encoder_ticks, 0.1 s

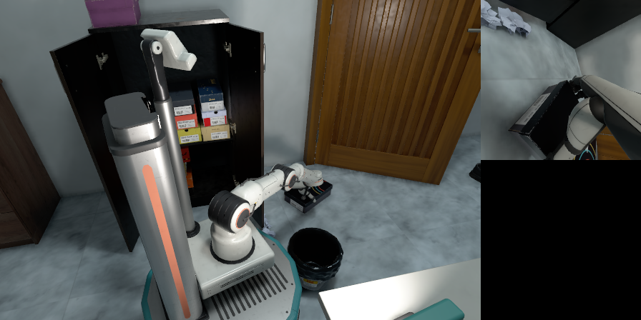R joints -25 95 33 -112 -49 58, 723 437 65, 39 11 -92, -36 93 -4, 136, tips 21 -34 165, 29 169 161, 6 162 171, -18 159 167, -40 158 138. Torso joints 25. Base. Camera -203 -684 1315, 35 75 -56, 89 -45 -5
1765,3134,2420,777,1495,2709,136,21,-34,165,29,169,161,6,162,171,-18,159,167,-40,158,138,25,0,0,2048

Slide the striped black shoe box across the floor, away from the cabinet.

1788,3151,2393,761,1479,2726,136,21,-24,169,30,155,168,5,147,174,-19,157,168,-40,158,138,25,0,0,2048
